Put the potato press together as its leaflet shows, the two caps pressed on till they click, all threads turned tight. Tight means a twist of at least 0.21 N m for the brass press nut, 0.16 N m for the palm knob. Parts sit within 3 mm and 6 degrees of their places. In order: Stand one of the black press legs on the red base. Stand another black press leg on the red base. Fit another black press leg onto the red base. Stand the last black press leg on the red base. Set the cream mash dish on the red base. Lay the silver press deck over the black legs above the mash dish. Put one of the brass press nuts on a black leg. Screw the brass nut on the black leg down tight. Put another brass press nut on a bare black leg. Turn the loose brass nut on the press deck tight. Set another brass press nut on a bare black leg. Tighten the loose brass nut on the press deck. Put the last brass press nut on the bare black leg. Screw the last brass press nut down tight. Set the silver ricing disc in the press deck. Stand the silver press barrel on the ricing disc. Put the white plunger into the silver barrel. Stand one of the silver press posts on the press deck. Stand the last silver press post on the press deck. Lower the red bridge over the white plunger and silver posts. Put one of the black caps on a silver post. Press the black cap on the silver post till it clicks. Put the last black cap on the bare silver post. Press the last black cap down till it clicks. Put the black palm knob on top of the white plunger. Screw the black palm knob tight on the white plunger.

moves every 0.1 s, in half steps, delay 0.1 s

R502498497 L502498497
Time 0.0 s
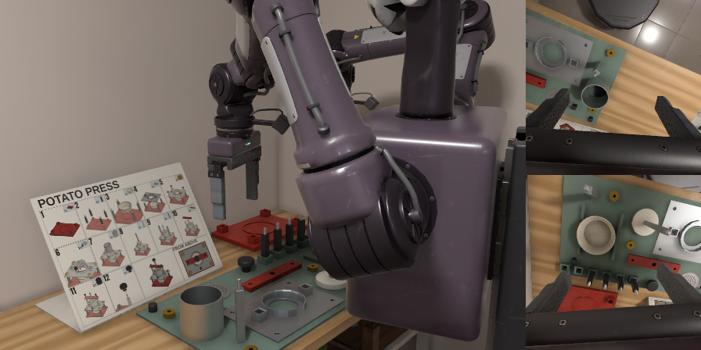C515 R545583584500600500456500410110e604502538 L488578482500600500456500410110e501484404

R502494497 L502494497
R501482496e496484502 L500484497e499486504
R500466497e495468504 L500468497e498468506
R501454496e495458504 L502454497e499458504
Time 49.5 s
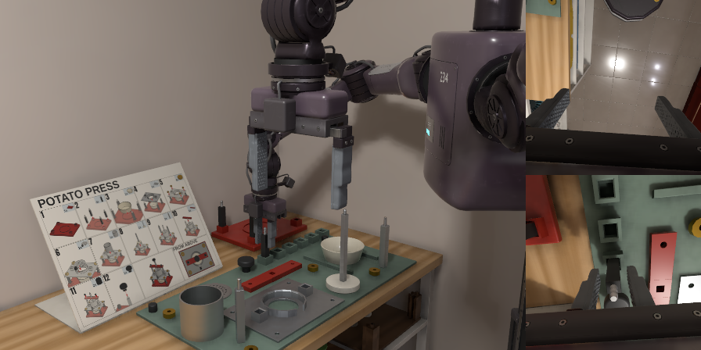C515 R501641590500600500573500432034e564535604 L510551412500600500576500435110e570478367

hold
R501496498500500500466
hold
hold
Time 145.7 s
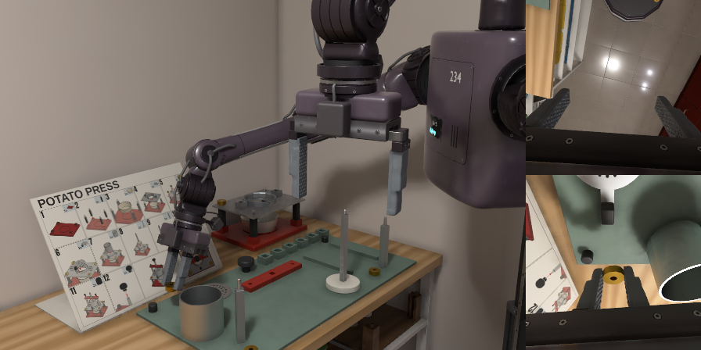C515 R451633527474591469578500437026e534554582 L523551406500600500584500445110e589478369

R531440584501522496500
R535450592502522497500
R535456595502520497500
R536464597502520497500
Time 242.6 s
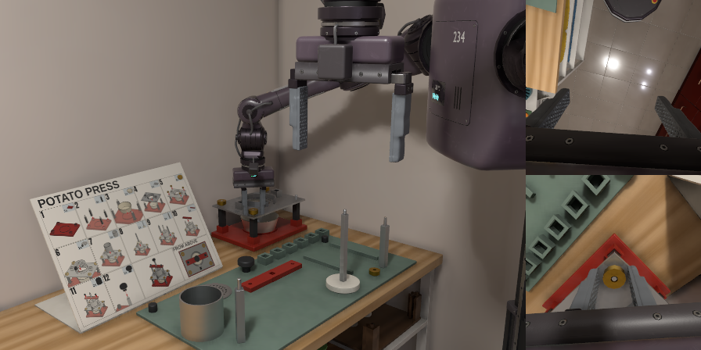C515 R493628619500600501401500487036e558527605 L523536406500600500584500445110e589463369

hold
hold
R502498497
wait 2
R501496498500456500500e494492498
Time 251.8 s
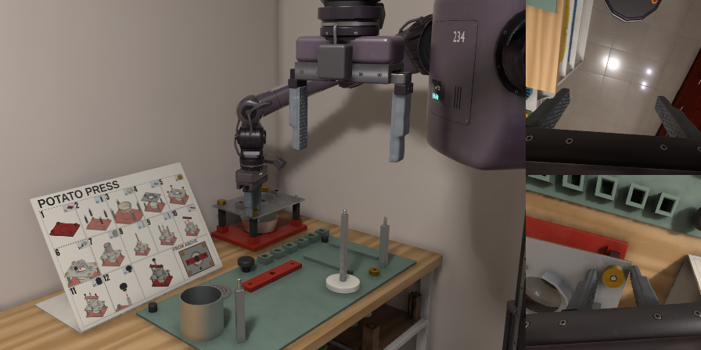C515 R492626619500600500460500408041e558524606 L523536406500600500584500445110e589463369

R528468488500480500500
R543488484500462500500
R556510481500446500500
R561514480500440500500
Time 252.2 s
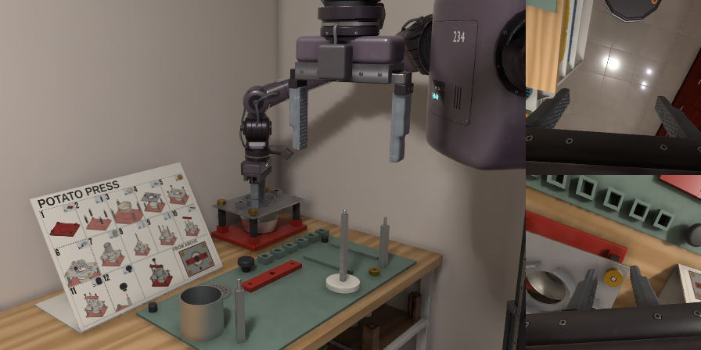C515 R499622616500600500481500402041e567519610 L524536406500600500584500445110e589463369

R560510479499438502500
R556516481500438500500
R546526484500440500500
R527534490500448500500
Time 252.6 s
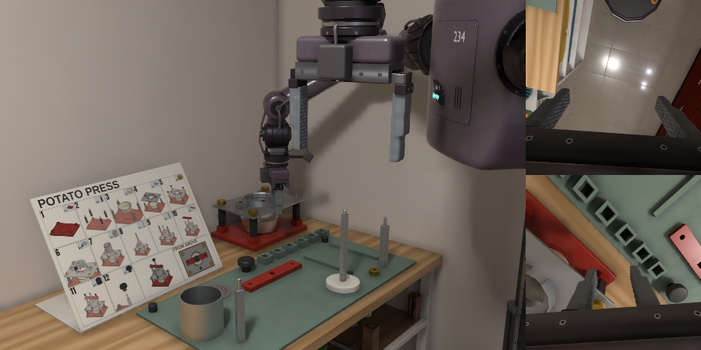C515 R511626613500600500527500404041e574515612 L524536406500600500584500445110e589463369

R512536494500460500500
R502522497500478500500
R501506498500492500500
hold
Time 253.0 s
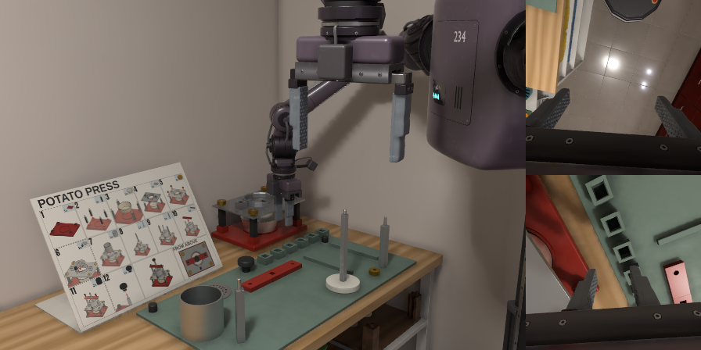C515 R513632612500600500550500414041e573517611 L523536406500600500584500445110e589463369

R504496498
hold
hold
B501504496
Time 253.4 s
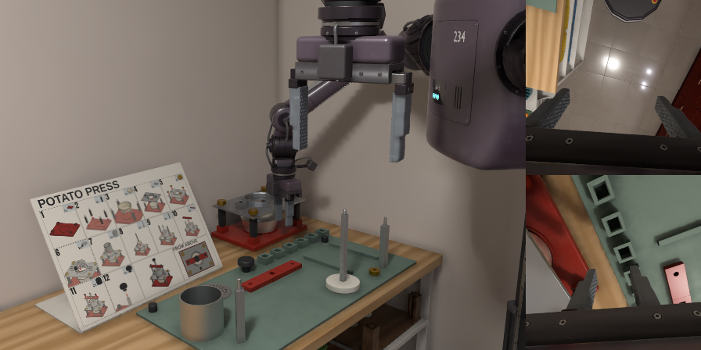C515 R514632612500600500551500414041e573517611 L524536406500600500584500445110e589463369

B505515485
B511530469
B515542457
B517548452
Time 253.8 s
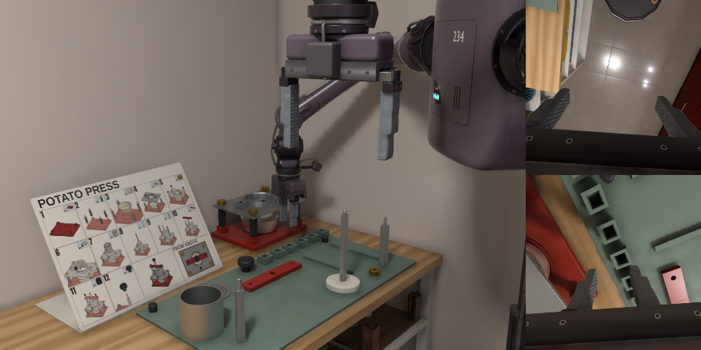C515 R520633610500600499545499411041e580517603 L517536405500600499580500440110e577463359

B516546455
B513537463
B508523476
B503510489
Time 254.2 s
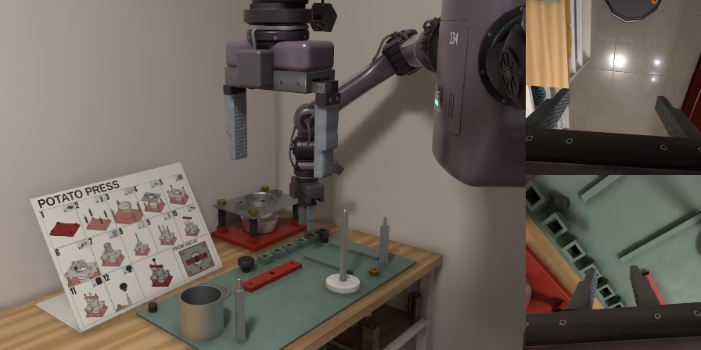C515 R530631598500600501533501406041e589517588 L501537394500600501572501431110e558462347

B502510489
B503522476
B505538462
B507548455
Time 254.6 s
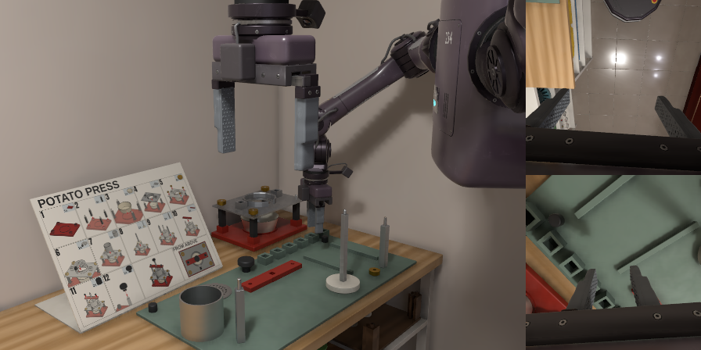C515 R538634600500600499528499404041e596517580 L498535399499600499568500426110e548463341

B507550454
B506544459
B505532470
B503515485
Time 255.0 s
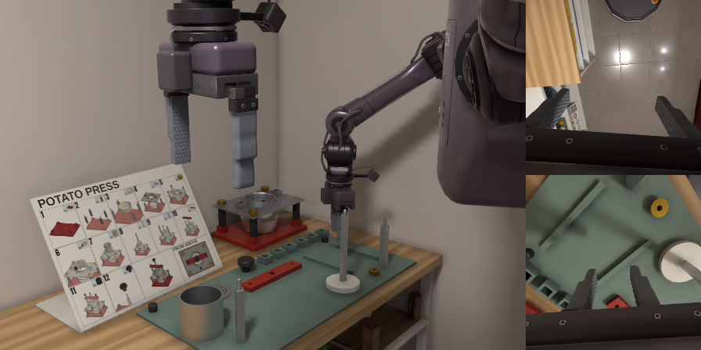C515 R550630582500600501515501401041e606517561 L483537386500600501558501418110e529462330

hold
hold
hold
hold
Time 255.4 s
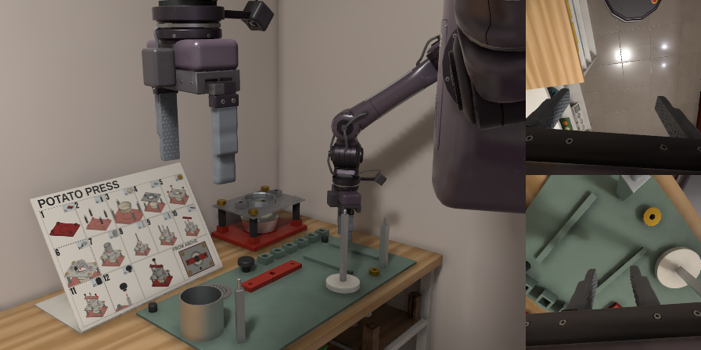C515 R553633585500600499513499401041e607517561 L483536392500600499556500417110e529462330

hold
hold
hold
hold
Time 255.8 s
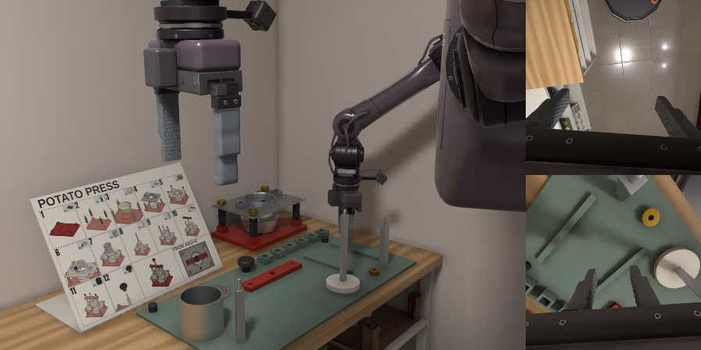C515 R551632583500600500514500401041e606517561 L482536389500600500557500418110e529463330

hold
R512504494500486500500
R521506481500470500500
R530510472500456500500
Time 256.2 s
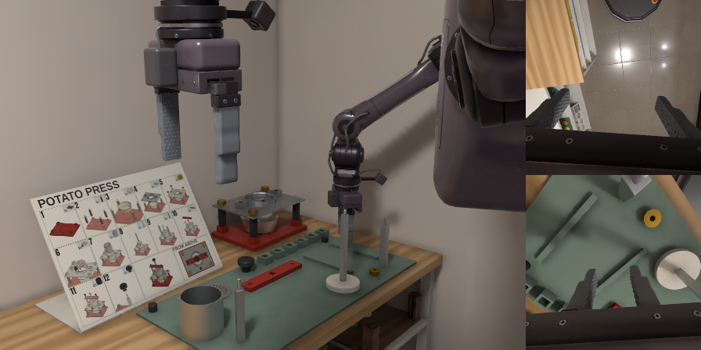C515 R553633583500600500521500402041e608516560 L482536390500600500556500417110e529463330

R533514467502448501500
R538516468502444501500
R539516469500442500500
R539516469500442500500
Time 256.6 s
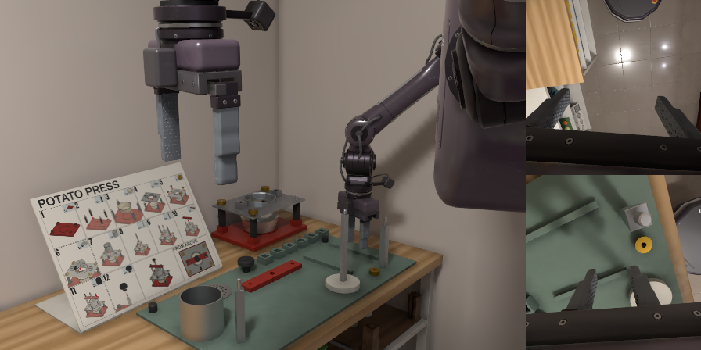C515 R561636576500600500557500418041e612513560 L482536389500600500556500417110e529463330

R538516468500444500500
R533514472500450500500
R526510477500460500500
R516506485500478500500
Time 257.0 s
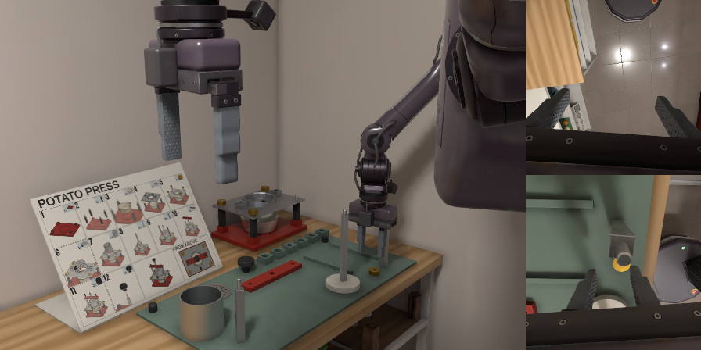C515 R569640570500600500586500449041e614511559 L482536390500600500556500417110e528463330

hold
hold
R500498500500500500500
hold
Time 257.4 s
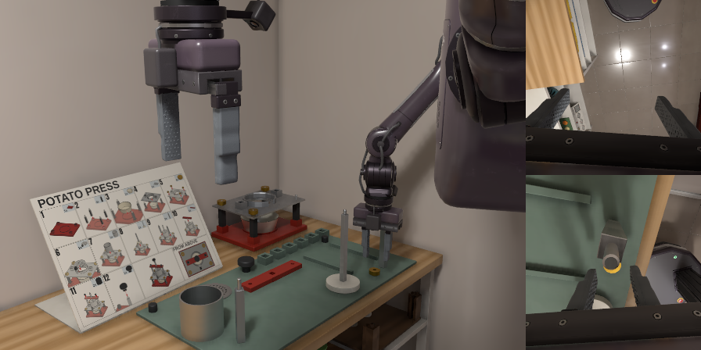C515 R569641569500600500588500452041e614511559 L482536390500600500556500417110e528462330

hold
R500508497
R498522496502498501500
R499534494
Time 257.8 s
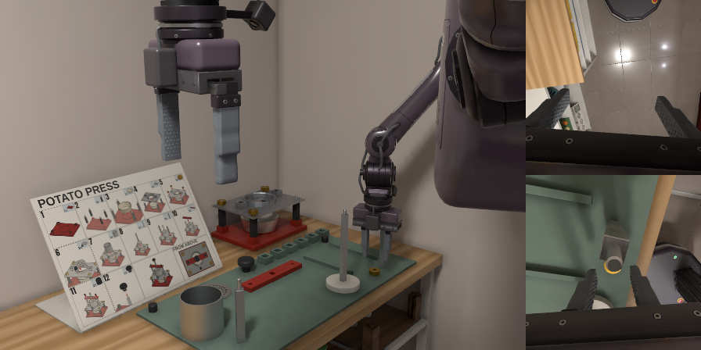C515 R569642569500600500588500452041e613513559 L482536390500600500556500417110e528463330

R500538497
R501534498
R501526498
R502514497
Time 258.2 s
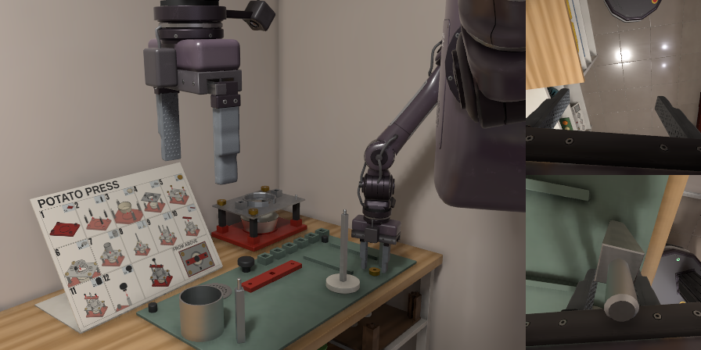C515 R569650569500600500588500453041e609518560 L482536390500600500556500417110e528463330

hold
hold
R501496498500500500460
R500498500500500500460
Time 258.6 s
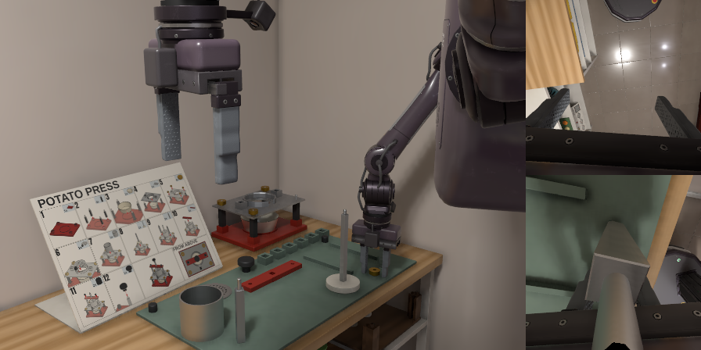C515 R569651569500600500588500453041e609518560 L482536390500600500556500417110e528463330

R500498500500500500460
hold
R501498498502500501473
hold
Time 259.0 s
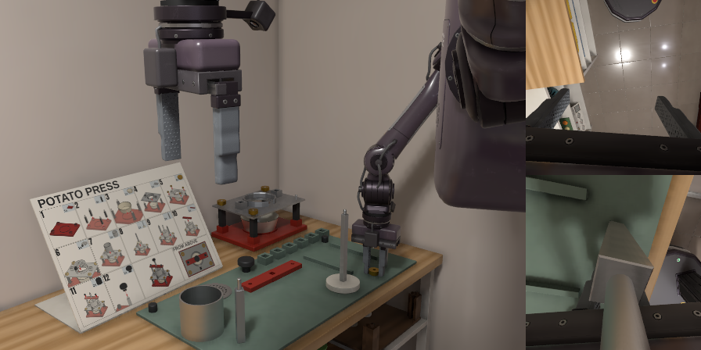C515 R569651569500600500588500453026e609518560 L482536390500600500556500417110e528463330

R502498497500500500500
hold
hold
hold
hold
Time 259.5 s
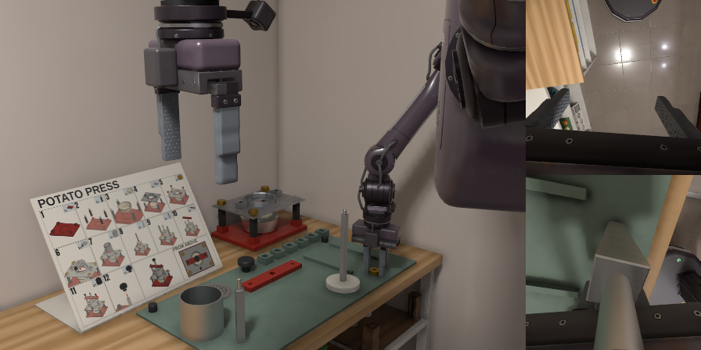C515 R569651569500600500588500453026e609518560 L482536390500600500556500417110e528463330

R501484498
R501466498500498500500
R499452502500488500500
R495442506500474500500
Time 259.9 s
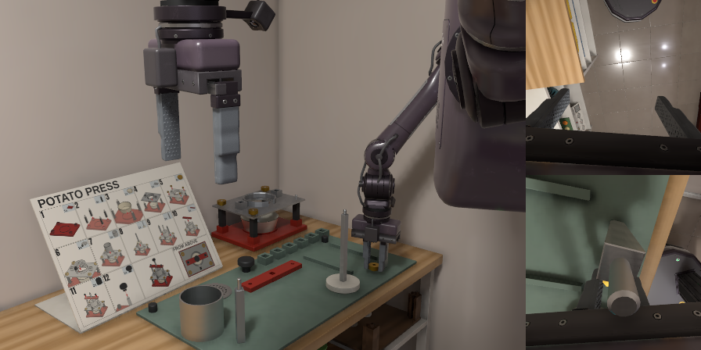C515 R568644570500600500591500459026e612514560 L482536390500600500556500417110e528463330

R487432515500458500500
R480426525500446500500
R471430536500440500500
R466438547500438500500
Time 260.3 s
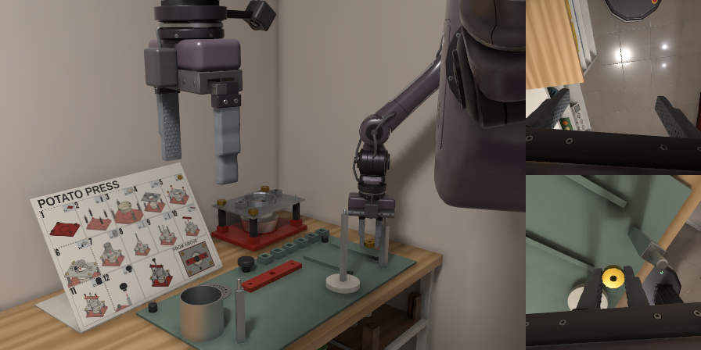C515 R563629577500600500600500499026e615509559 L482536390500600500556500417110e528462330

R465448556500438500500
R467456563500438500500
R473464572500440500500
R482472576500440500500
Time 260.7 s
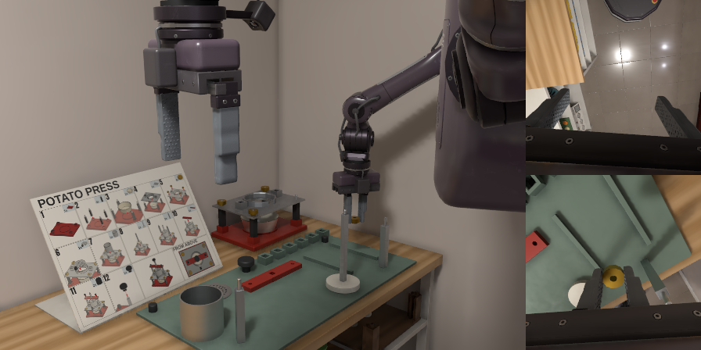C515 R557621590500600500592500538026e612511560 L482536390500600500556500417110e528463330

R497482579502438501500
R511490580503438500500
R528494577503438500500
R540496574502438501500
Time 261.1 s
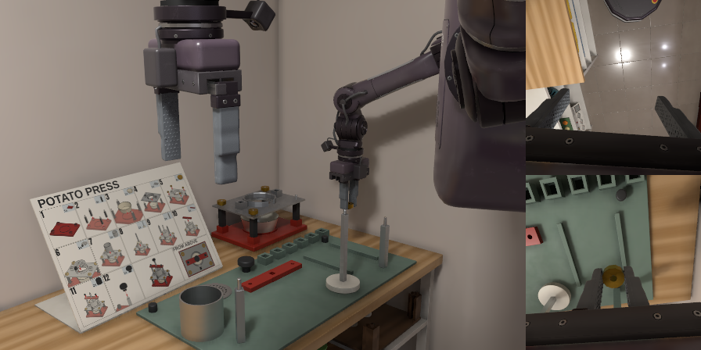C515 R558618608500600500565500576026e606516561 L482536390500600500556500417110e529463330

R547498568502440501500
R545498560500444500500
R539498545501454498500
R531498529503468500500
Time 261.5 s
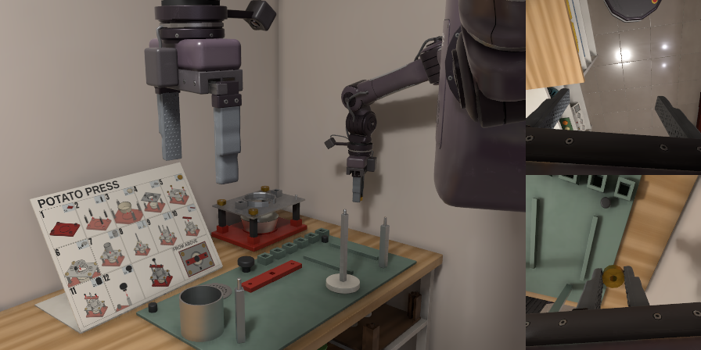C515 R567619621500600499530501595026e600520561 L482536390500600500556500417110e529463330

R518496513503484500500
R507496500
R502496497
hold
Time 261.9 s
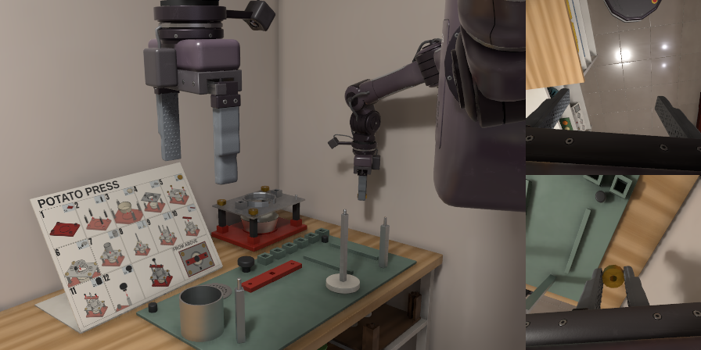C515 R569618623500600500523500597026e600521561 L482536390500600500556500417110e529463330

B500500501
B500494505
B500484514
B500473524
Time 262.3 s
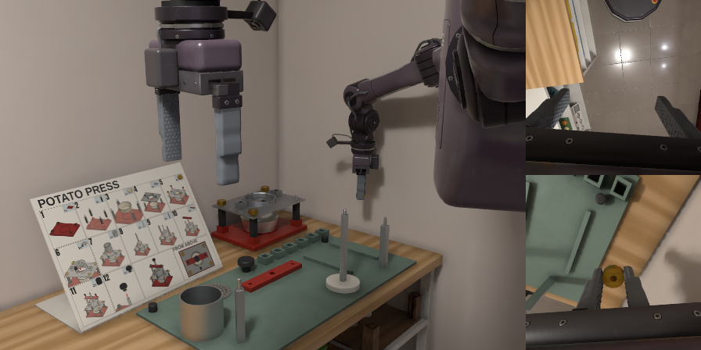C515 R566618625500600501522499598026e598521564 L484536389500600500558500419110e531463332

B501463532
B502455537
B502451541
B501450542
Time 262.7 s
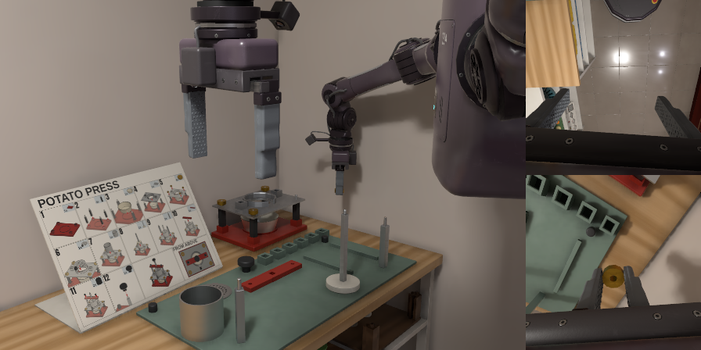C515 R550618639500600500511500599026e587521582 L493536397500600500566500425110e547462344

B501452541
B502457538
B502463532
B501472524
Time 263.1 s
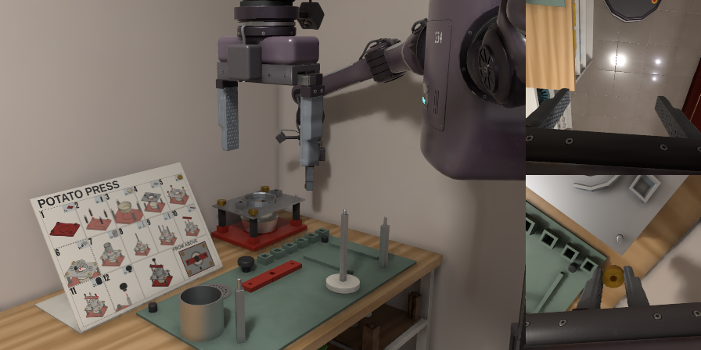C515 R528619653500600500498500600026e574521599 L503536405500600500575500434110e562463357

B500483515
hold
hold
hold
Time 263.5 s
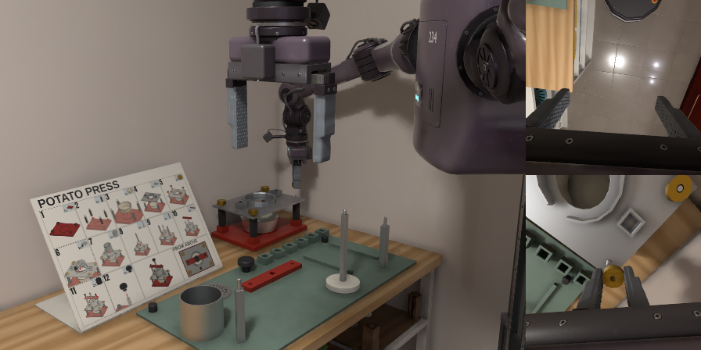C515 R525619655500600500496500600026e572520603 L504536406500600500576500435110e565463360

hold
hold
hold
hold
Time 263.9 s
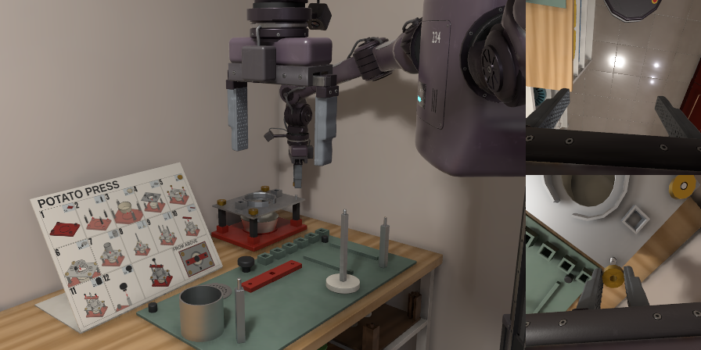C515 R526618654500600500497500600026e571521602 L504536406500600500576500436110e565463361

hold
hold
hold
R502500494
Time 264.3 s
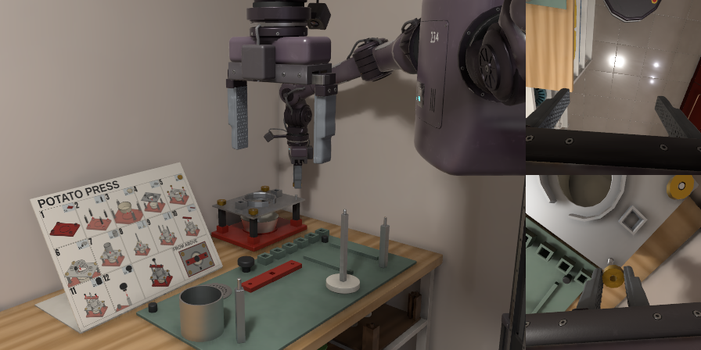C515 R526618654500600500496500600026e571521602 L504536406500600500576500435110e565463361

R501506496
R501510496
R501508496
R502506494501500498500
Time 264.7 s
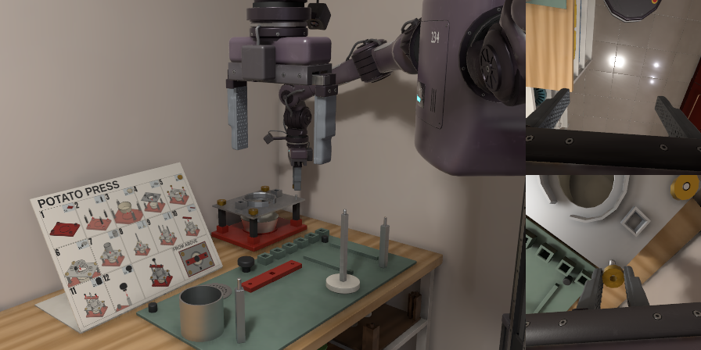C515 R525621654500600500496500600026e570522602 L504536406500600500576500436110e565463361

R500506493
R500508493
R502508494
R504508495
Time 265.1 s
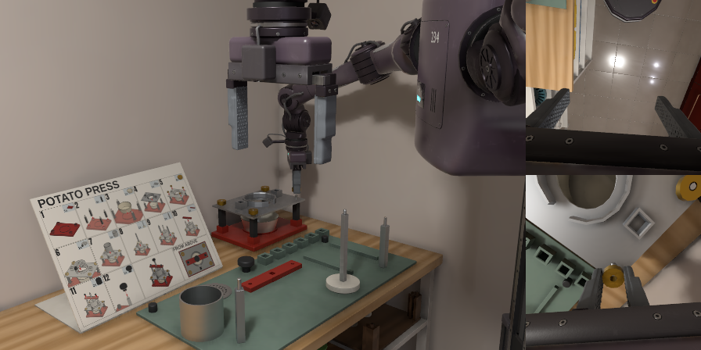C515 R525623653501600501496499600026e569523602 L504536406500600500576500435110e565463361

R502508497
R501508498
R502508497
R502496497
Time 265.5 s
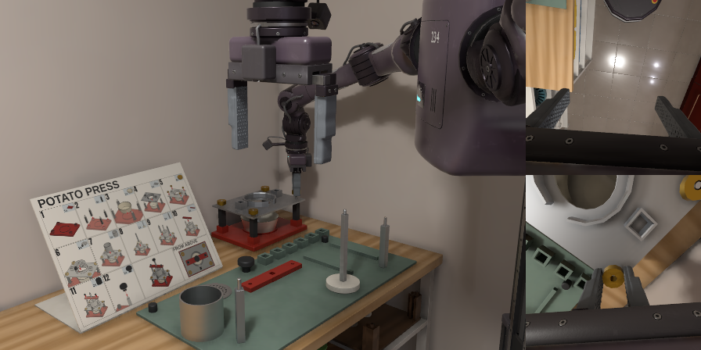C515 R525624653500600501497499600026e569524601 L504536406500600500576500436110e565463361

hold
R503498500
hold
hold
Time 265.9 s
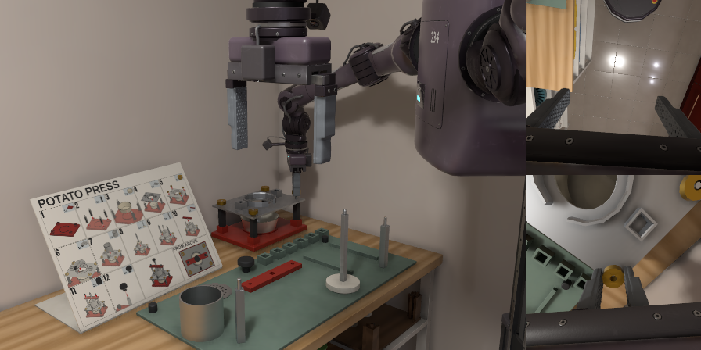C515 R525624653501600500496500600026e569524601 L504536406500600500576500435110e565463361

hold
R502498497
R502502497
R502508497
